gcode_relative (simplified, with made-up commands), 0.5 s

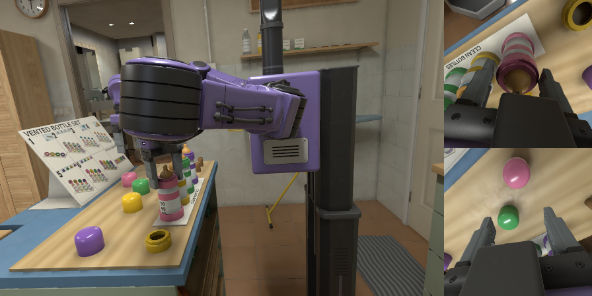R 559 -80 161, 0 0 -100, -41 -91 0, 72. L 355 166 121, 0 0 -100, 64 77 0, 66. Base. Camera 137 784 344, 10 -97 -23, -99 -8 -8

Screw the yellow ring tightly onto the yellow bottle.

T2 G91 G1 X-0.3 Y9.8 Z60.2 A-0.1 B0.0 C18.5 S66.5
